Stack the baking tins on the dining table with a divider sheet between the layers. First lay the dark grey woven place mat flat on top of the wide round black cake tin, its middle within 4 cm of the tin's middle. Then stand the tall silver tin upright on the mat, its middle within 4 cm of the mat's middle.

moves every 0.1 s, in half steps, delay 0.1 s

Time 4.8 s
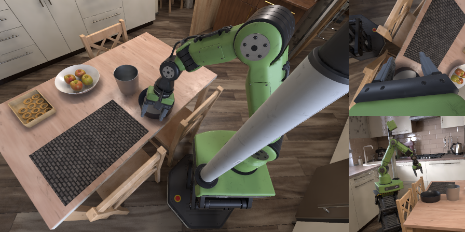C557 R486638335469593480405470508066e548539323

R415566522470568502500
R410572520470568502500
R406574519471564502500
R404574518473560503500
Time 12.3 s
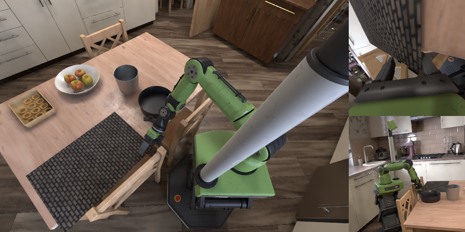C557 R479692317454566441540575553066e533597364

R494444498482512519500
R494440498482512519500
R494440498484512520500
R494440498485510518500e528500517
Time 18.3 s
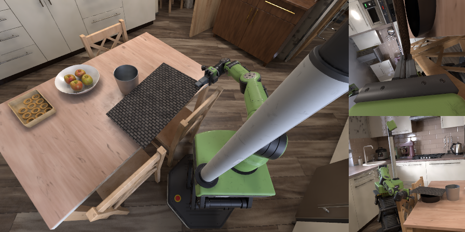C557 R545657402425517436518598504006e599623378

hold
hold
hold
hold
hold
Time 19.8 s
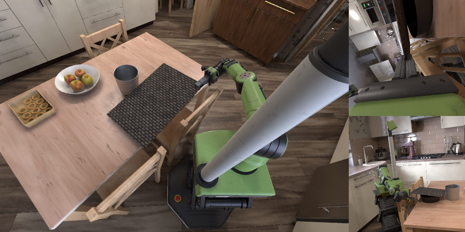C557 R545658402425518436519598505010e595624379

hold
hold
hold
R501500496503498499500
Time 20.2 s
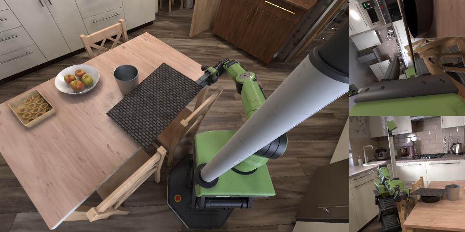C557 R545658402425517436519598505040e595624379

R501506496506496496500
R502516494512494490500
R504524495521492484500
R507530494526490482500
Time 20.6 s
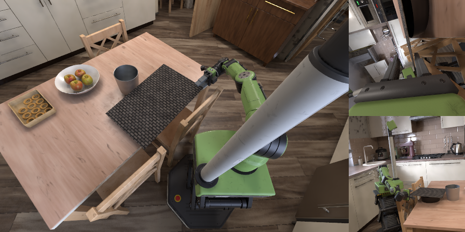C557 R545661402428525435523597512040e595623379

R507534494527488480500
R508538496527488478500
R507538498529488479500
R507538498526488482500
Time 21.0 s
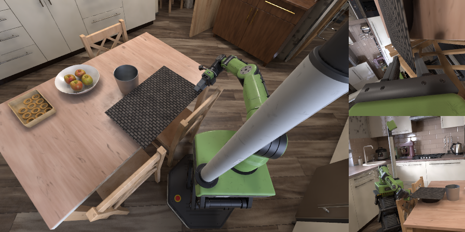C557 R546670401439548436535588533040e595615380

R508536496523490483500
R505534498521490482500
R507532498521492484500
R508528503517492487500
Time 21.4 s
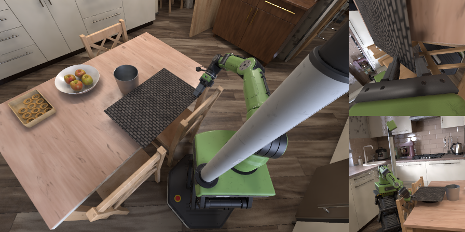C557 R547678401452565442542576550040e592607381

R512518509512496491500
R518498520506498496500
R528470529
R519444535
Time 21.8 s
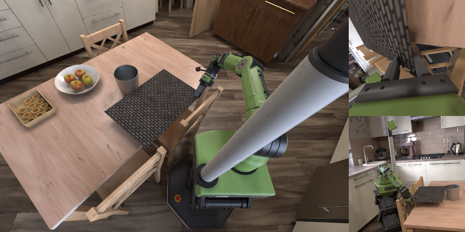C557 R550680404457572445545570556040e590605381

R498424535502500501500
R466424528509498503500
R436438517521496508500
R421456507528494510500
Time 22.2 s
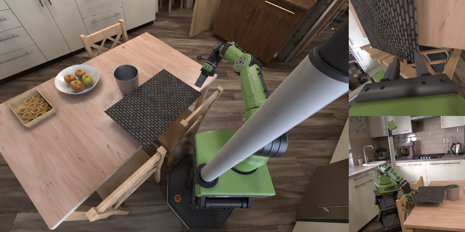C557 R547666412456574449543567560040e586603381

R419470500532494512500
R418478498536494513500
R418480498536496513500
R420480498536496513500
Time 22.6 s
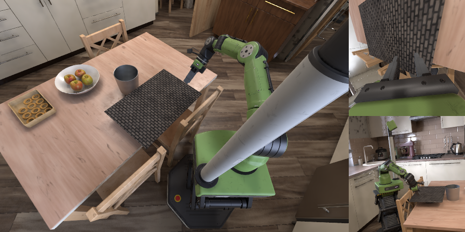C557 R529660412452580465535554577040e584589379

R420480498536494513500e474454484
R420480496536494513500e466456483
R419480496535494515500
R420480496536494513500
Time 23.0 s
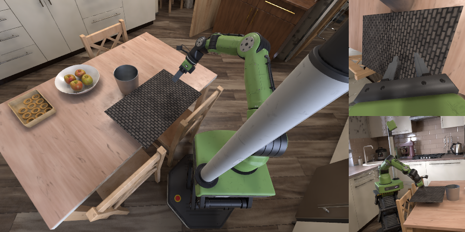C557 R512657412445582484527535590040e579578376

R420478498538494514500
R420478498536494513500
R418480498536496513500
R412482495534496512500
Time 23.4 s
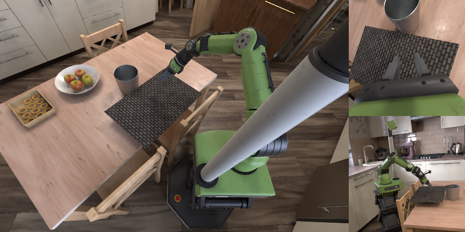C557 R494653412438578502520513597040e571573372

R404482495532494512500
R398486493526496510500
R398494493518498509500
R399500491511498506500
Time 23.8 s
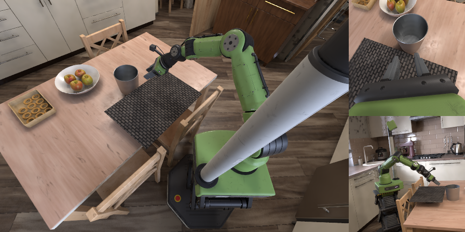C557 R473650411432572516516494598040e560573370

R402506489506500502500
R406508489
R408510490
R421508490
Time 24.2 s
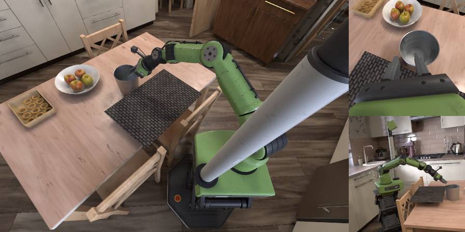C557 R451652409431570518516491598040e544582367

R443504492
R470502495
R490500498
hold
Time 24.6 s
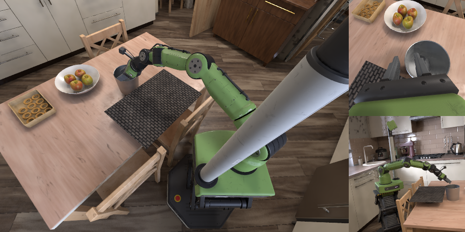C557 R440653408431570518516491598040e533592363

hold
hold
R501496496
hold
R503496497
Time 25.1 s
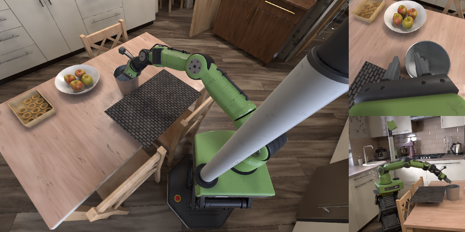C557 R440653408431570518516491598040e533592363

R504496499
hold
hold
hold
R498512499
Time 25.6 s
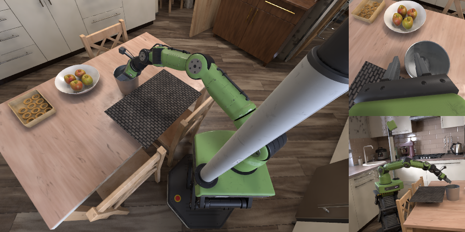C557 R440653409431570518516491598040e533592363

R494530500
R487544500
R485548501
R487544502
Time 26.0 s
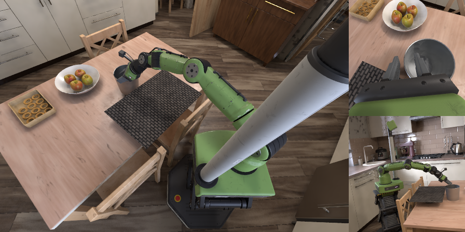C557 R439659409431570518516491598040e530598362

R491536501
R498518499
R501504498
hold
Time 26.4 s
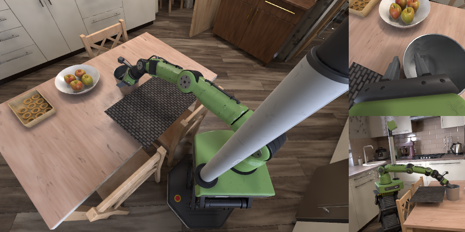C557 R436668410431570518516491598040e527609360

hold
R503496497500500500460
hold
hold
hold
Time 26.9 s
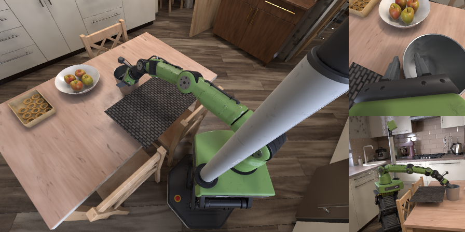C557 R436668410431570518516491598040e526609360

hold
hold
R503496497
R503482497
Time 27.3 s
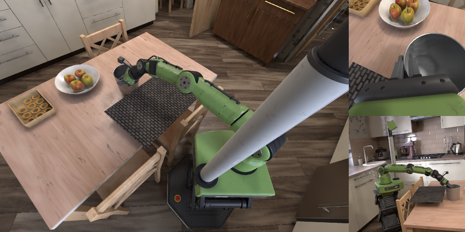C557 R436667410431570518516490598014e526609360

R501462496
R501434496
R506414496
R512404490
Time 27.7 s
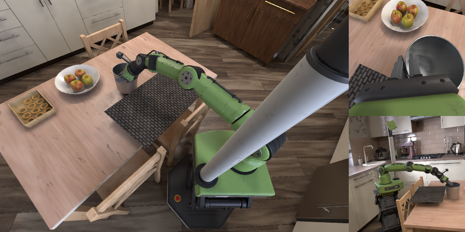C557 R436658410431570518516491598018e527604360

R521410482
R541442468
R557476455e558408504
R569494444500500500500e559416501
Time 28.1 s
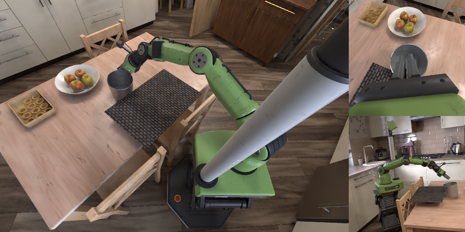C557 R442644405431570518516491598003e534585362

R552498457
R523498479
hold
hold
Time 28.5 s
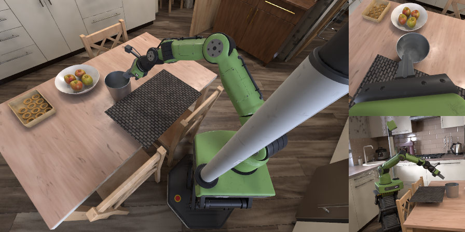C557 R450643398431570519517490598000e543572362

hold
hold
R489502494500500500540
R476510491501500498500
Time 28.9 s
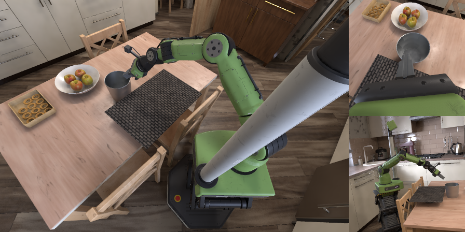C557 R450643398431570518517491598000e543572362

R466518489499500496500
R461520490
R459520489501500498500
R459520489501500496500
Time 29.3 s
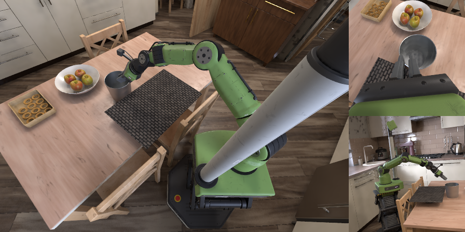C557 R442648396432572518516491598022e536578360

R460522487499500496500
R459524489
R466532494501502498500
R477540498
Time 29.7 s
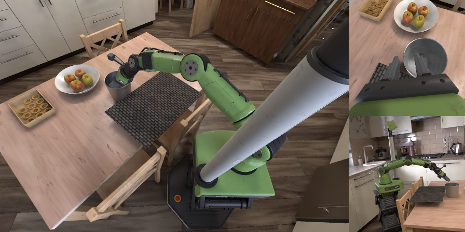C557 R432654395434573517516491598040e527587356

R484546498
R487548502
R489542500
R493532502
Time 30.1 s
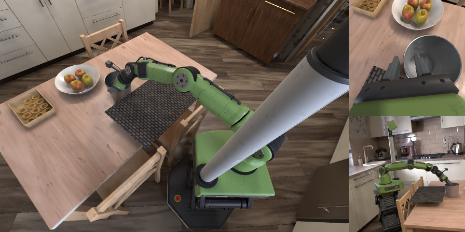C557 R428664395435574518516491598040e521599354

R498516499
R501504498
hold
hold
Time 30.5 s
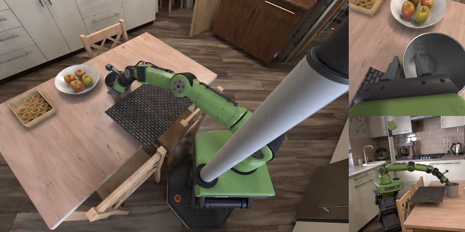C557 R427668395435574518516490598040e519605352

hold
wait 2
R505496498
hold
hold
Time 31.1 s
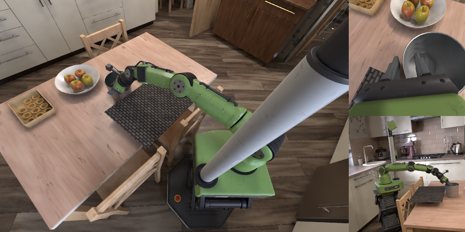C557 R428668395435574518516490598040e519605352

R503496499
hold
R503498497500500500460
hold
hold
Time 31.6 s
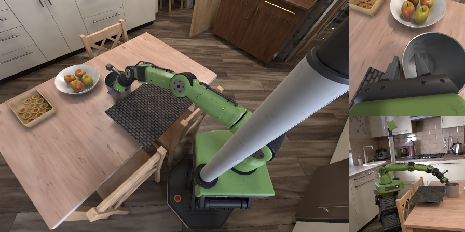C557 R428668395435574518516490598040e519605352

hold
hold
hold
hold
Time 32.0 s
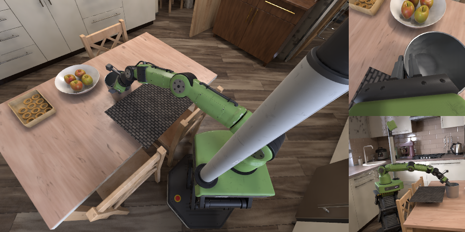C557 R428668395435574518516490598015e519605352

hold
R503488497
R503472497
R503448497
R503422499
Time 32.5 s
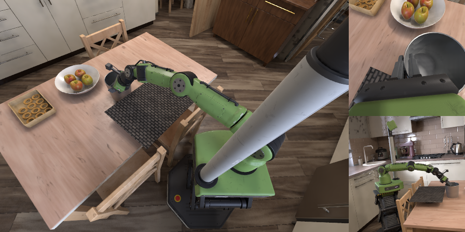C557 R428666395435574518516491598014e520604353

R508406495
R519404490
R538424484
R562460476
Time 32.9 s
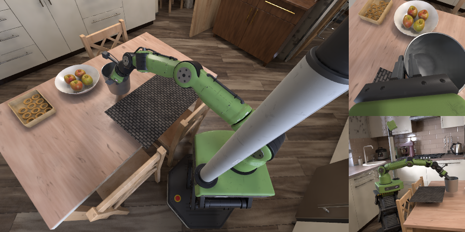C557 R429649395435574518516491598014e523590353

R578484467
R589494460e569422510
R597498457
R601502456
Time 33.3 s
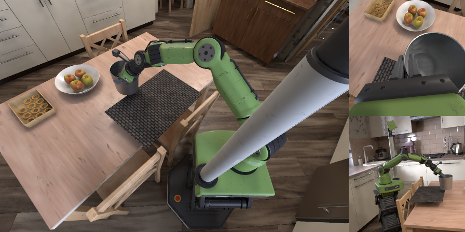C557 R444644389434573518517490598014e537571357

R601500456
R601500458
R601502458
R596504459500502500500
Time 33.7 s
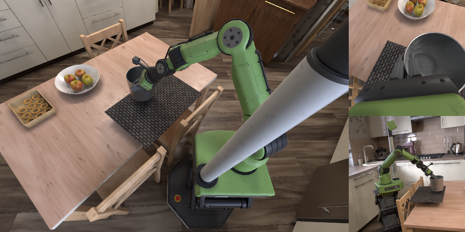C557 R466644380435573518517490598014e552558356

R584508463
R556522476
R526532488
R508532496
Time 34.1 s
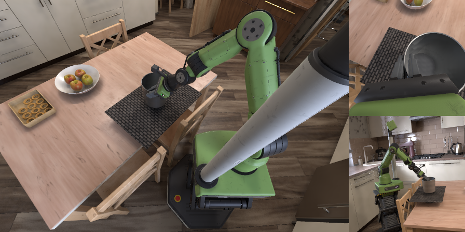C557 R483647373435573519518490598014e561553354

R503520499
R503508497
hold
hold
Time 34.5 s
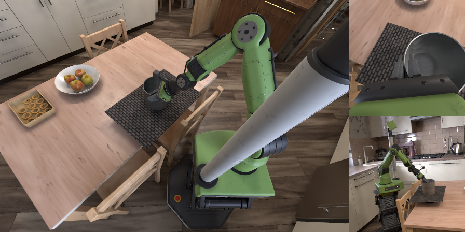C557 R484652372435573520517489598014e560556357

hold
R503502499498500499526
hold
hold
hold
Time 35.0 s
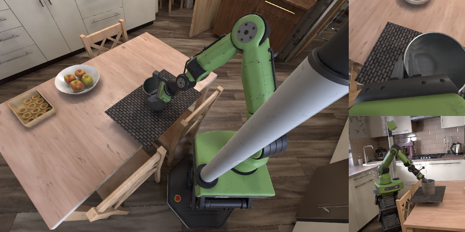C557 R483652372435574520517489598014e559556357

hold
hold
hold
hold
R503490497
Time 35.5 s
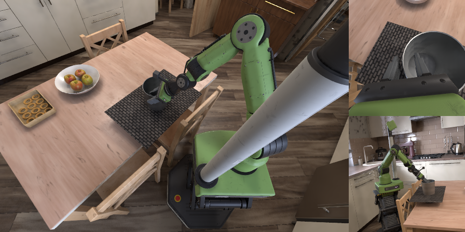C557 R484653372435574519517490598040e560556357

R508478496
R515460495
R522442491
R529426491
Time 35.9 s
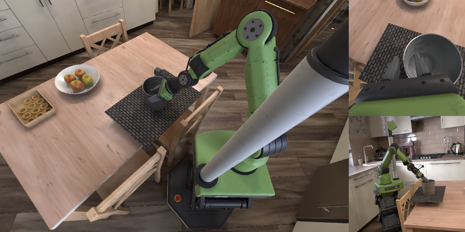C557 R486647372435574519517490598040e562553355

R529420489
R529420489
R529424489
R524436492
